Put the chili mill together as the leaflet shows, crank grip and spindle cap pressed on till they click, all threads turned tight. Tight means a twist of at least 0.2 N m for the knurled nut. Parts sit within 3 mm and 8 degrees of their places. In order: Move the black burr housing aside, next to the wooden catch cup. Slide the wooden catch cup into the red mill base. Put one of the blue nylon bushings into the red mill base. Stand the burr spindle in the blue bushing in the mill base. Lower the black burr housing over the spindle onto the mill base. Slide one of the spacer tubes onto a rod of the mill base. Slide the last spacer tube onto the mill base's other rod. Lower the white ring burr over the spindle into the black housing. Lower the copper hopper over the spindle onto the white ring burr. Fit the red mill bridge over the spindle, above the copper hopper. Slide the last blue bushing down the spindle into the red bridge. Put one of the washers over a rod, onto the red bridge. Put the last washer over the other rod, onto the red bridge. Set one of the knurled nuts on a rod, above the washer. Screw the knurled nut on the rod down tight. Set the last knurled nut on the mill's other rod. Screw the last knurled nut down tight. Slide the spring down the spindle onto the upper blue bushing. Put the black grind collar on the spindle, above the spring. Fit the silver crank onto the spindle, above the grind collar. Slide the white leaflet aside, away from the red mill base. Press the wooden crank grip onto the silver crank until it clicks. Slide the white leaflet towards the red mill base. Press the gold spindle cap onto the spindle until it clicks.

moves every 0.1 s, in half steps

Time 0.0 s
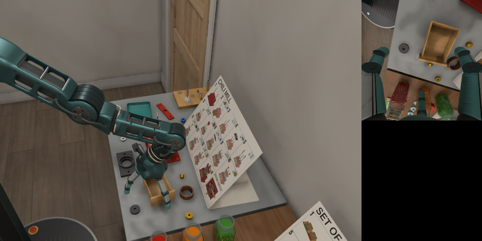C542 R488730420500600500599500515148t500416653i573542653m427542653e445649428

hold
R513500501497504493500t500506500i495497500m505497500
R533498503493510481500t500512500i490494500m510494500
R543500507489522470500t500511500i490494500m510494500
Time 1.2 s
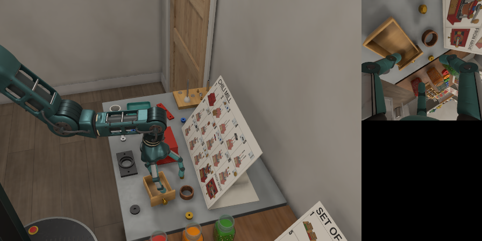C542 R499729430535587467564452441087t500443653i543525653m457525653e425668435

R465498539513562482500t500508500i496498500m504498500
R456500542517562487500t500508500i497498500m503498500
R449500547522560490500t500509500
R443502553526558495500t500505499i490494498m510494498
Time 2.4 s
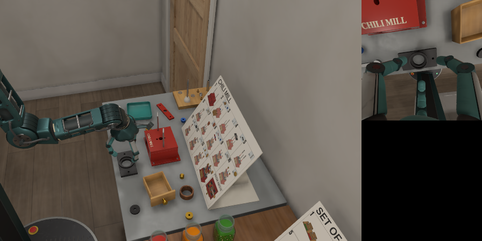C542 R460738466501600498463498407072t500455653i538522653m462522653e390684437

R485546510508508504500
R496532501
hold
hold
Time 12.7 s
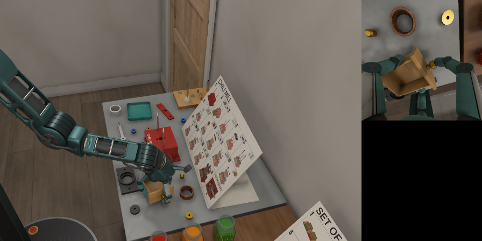C542 R494740423501599490451492413078t500448652i534520651m456525652e421671425

R500442432459450492500m522485495
R506446436455442489500m521485495
R511452449457438488500t500516498m520485496
R514454463459436488500m520484496
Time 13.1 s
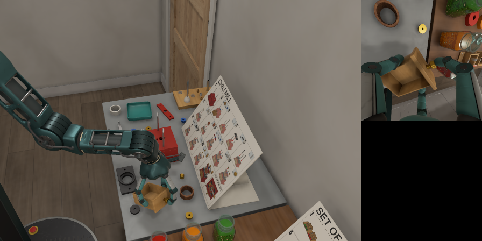C542 R496728410520591464489466407078t500448652i534520651m456525652e418673425

R516458479460436489500t500517498m520483495
R517460494460436491500m520482495
R514462508463434492500m520482495
R511464519466432494500m519481495
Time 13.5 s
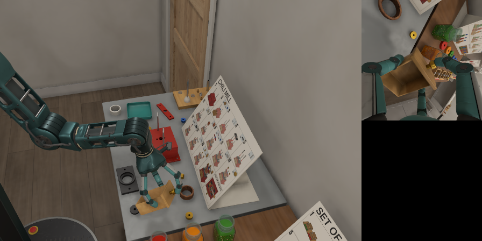C542 R500720409547577457528441424078t500448652i534520651m456525652e414675428

R509466531466432496500t499517498m519481495
R505468541467432497500t499517498i494497499m519480495
R500472551468430499500t499517497m519480494
R496478557468430499500t499517497i495497499m519480494
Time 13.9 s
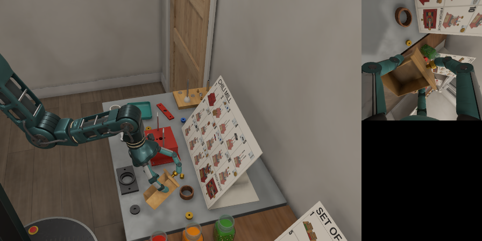C542 R501713418568567469556426464078t500448652i534520651m457525652e409678432

R488482564468430501500t499517498m518480495
R481486569467432504500t499516498i496498499m517480495
R474492572468432506500t499516498m517480495
R466496575469430507500t499517498m517479495
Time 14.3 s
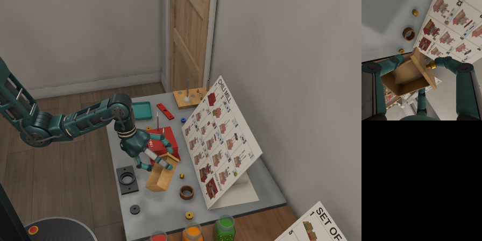C542 R497710434576564492565425514078t500448652i535520651m457525652e403680435

R459500573469430509500t499517498i497498500m517479495
R452506571470432511500t499517498m516479495
R447510569468432512500t499517498m516479495
R442514567466432513500t499517498m516479495
